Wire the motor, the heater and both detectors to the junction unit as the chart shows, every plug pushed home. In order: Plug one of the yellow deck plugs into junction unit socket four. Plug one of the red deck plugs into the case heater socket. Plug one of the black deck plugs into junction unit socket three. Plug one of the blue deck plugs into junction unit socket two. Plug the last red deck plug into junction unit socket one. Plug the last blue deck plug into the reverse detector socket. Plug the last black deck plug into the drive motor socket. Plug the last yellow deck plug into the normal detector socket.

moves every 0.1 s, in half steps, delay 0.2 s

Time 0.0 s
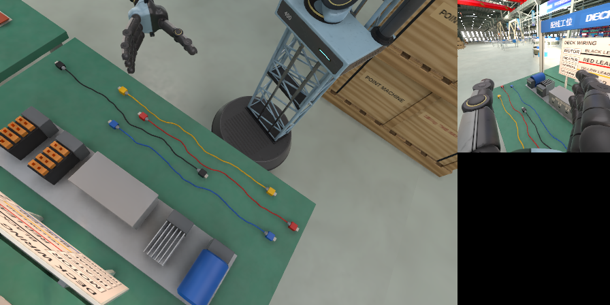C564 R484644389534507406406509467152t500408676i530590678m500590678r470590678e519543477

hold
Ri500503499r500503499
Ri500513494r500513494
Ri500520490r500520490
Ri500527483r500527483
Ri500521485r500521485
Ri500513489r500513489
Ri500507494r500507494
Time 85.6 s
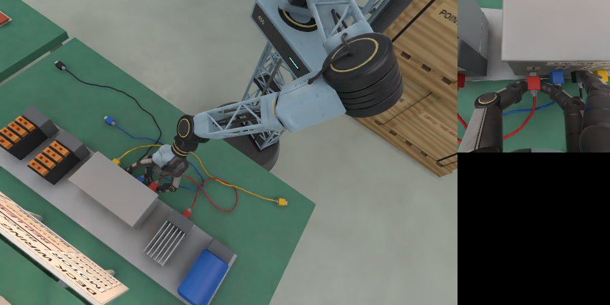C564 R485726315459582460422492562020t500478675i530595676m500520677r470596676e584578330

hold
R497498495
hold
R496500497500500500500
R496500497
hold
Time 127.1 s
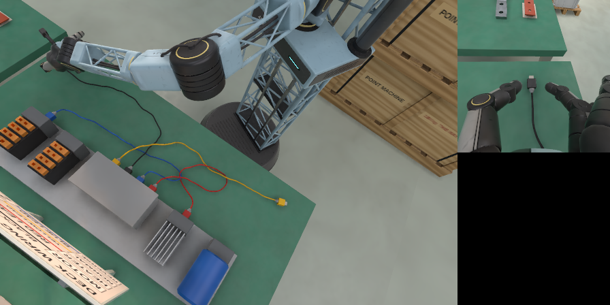C564 R380722436448569551565494575046t500464676i530625656m500533678r470623658e511625359

R497506504e497520506
R498502502500502500500e497508504
Re500504502
hold
hold
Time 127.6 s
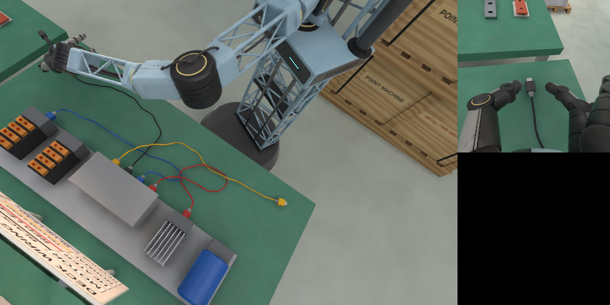C564 R378725438452568555571493570046t500464676i530625656m500533678r470623658e511634361

hold
R498514500500498500500t500501500m500499500
R496528501t500502500m500498500
R493540503t500503499i500499501m500496499r500501499
R494540501t500508498i500495505m500489497r500499501
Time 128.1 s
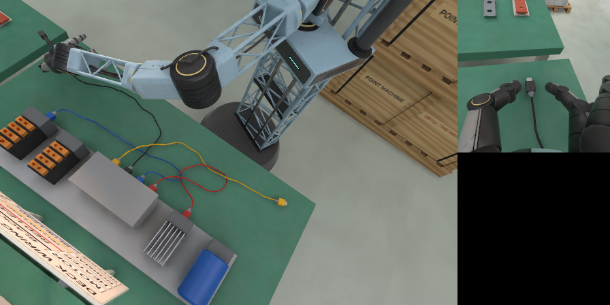C564 R378726438452569555571493571045t500465676i530625656m500533678r470623658e511635362

R498536502t500502500i500499500m500498500r500502498
R498528502t500505499i500498501m500494499r500501499
R498520502t500499501i500503498m500502502r500502498
R498512502t500503501m500498501
Rt500505501m500496501
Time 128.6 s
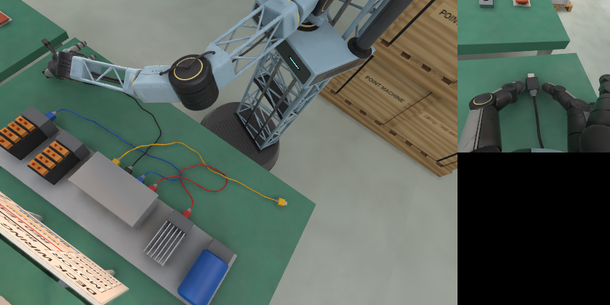C564 R377735438452568555571493571032t500470675i530622659m500526677r470622659e510642365

Rt500509500m500491500
Rt500511500m500495500
R502500500t500501500m500499500
R504488501t500506497i500497503m500487495r500501499
R502472498t500513494i500493506m500474489r500498502
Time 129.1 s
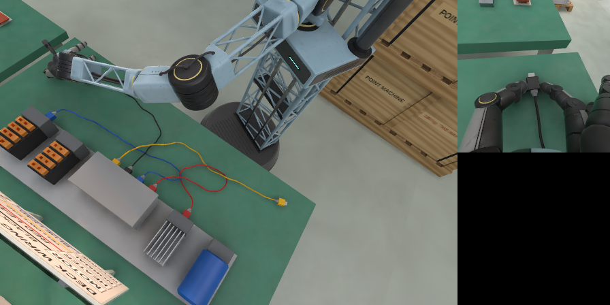C564 R376736438452568555570493571023t500476676i530625657m500522679r470622660e510643365

R502460498t500515494i500493506r500493505
R504460499t500509497i500492506m500487495r500491507
R502472498t500508497i500492506r500492506
R500482498i500492506m500487496r500492505
Ri500492505r500493505
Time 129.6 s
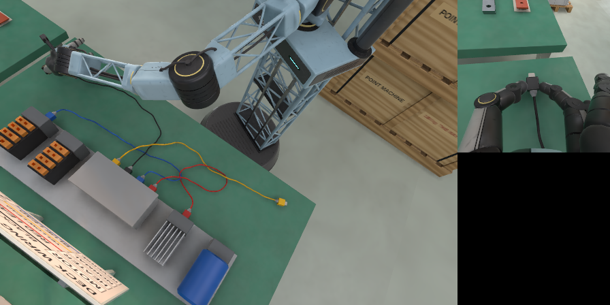C564 R377730438452569554570493571021t500476676i530617663m500520677r470615665e511637363

Ri500492505r500493504
Ri500492505r500494503
Ri500492504r500498501
Rr500496502
R502490500500498500500
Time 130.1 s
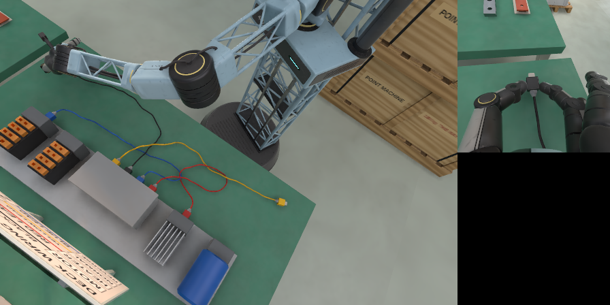C564 R377727438452569555570493571021t500476676i530604672m500520678r470603673e511636362

R504476499500496500500i500495502
R519460485500494500500r500497501
R543454465498490500500e534434455
R564458444498486500500r500497501e548416443
R582466435500482500500r500497501
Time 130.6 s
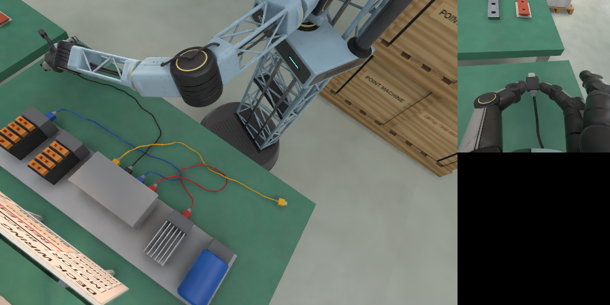C564 R380722436450569553568493573021t500476676i530596676m500520678r470598675e512630360

R587476434500480498500t500511496m500484494
R582482435500480498500t500513495m500481492
R577484440500482498500t500515495m500478491
R575486442500484498500t500517493m500475489
R575484442500484498500t500519492m500471487
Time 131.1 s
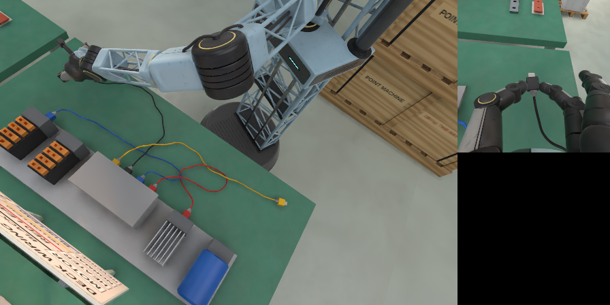C564 R399715420442569543555494583021t500476675i530595676m500520677r470595676e523604349

R580484437498482498500t500520492
R585482431498478498500t500519492
R588480428498478500500
R590480428500478500500e534418512
R590482426500478498500e542434503
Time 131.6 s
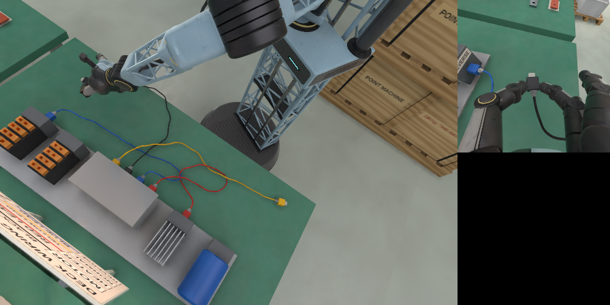C564 R419711404435569533540494592020t500477675i530595676m500520677r470595676e529575352

R590484428498478498500e545442500
R589486430498478498500e547450498
R589490430500478498500
R590492426500478500500
R590492426498478500500
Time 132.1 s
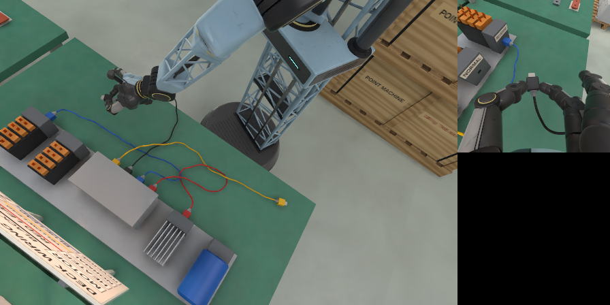C564 R442706385431569519521494598020t500477675i530595676m500520677r470595676e539558353

R590494428498478500500e555472489
R588496428498478500500e557478486
R590500426500478498500r500499500e560484484
R590500428500478498500t500513496i500498501m500480492r500498501e559484486
R590502428500476500500t500508498m500488496r500498501e560488484
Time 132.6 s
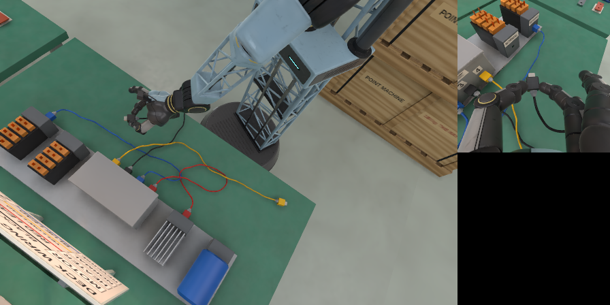C564 R465705367428569505502495600020t500477675i530595676m500520677r470595676e553550350

R590504428500476500500r500499501e560494484
R588506428500478500500t500509497m500487495e560496484
R588508428500478498500t500509497i500501500m500487496r500501500e559498486
R588510428498478500500e560502484
R590512428498476500500e560506484
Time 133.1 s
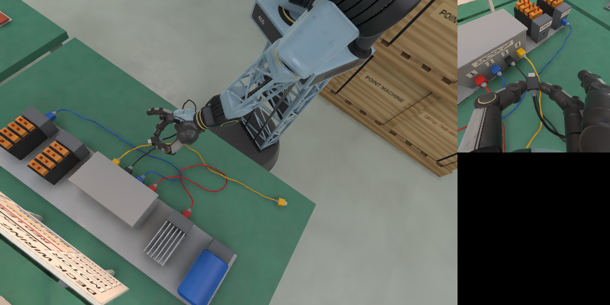C564 R487706348429570492483494598021t500476676i530593677m500520677r470593677e569548346

R588516428500476500500e555508485
R588518428500478498500e553510487
R588520428498478498500e557512486
R588520428498476498500
R587520430500476500500
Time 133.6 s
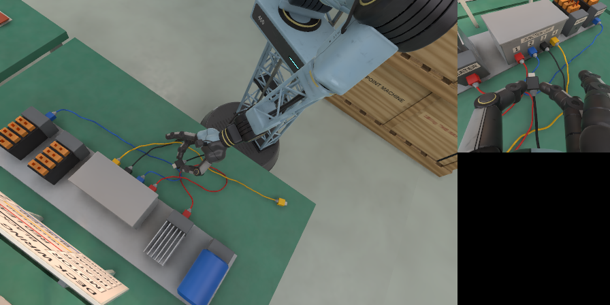C564 R510709330432570478464494593021t500476676i530595677m500520678r470594677e584549343

R585520430500478500500m500487495
R588520428498478500500e555518489
R588522428498476498500e552518491
R588522428500476498500e550518492
R588520428500476500500e546518494
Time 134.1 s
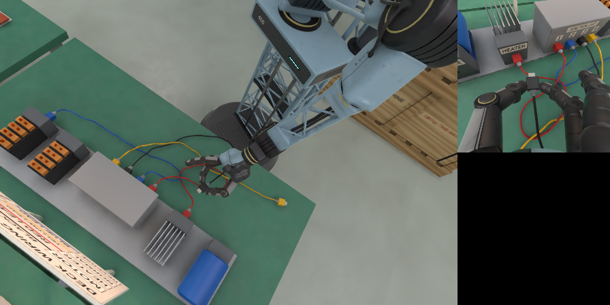C564 R533715312438570465446495584021t500476676i530595677m500520678r470594677e598553339

R584520425498478500500e544520493
R580524425498478498500e540524493
R558526421500480498500t500510496m500485494
R534528423500484500500
R509524439500490500500t500513495m500482493
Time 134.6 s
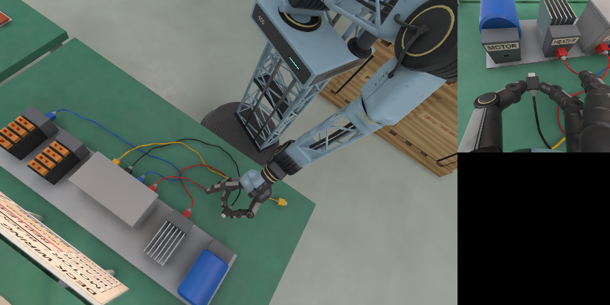C564 R552720295445570454432495574021t500476676i530595677m500520678r470594677e611558338

R495516459498494498500t500515495m500479492
R488508478498496498500t500517494m500476490
R490504490t500519493m500473488
R495502495500498500500t500515494i500499500m500477490
Rt500509497i500498500m500486495r500498500
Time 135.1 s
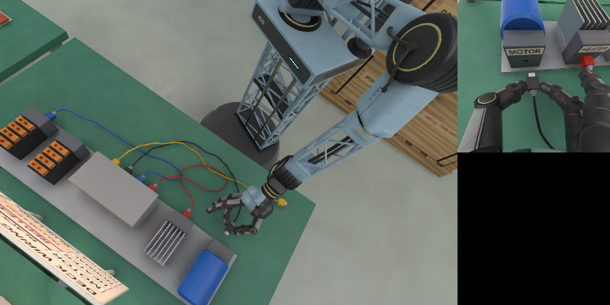C564 R555725281450571450426495567020t500476675i530595677m500520677r470594677e611564335

Rt500508497i500499500m500488496r500499500
hold
Ri500501500r500501500
hold
hold
hold
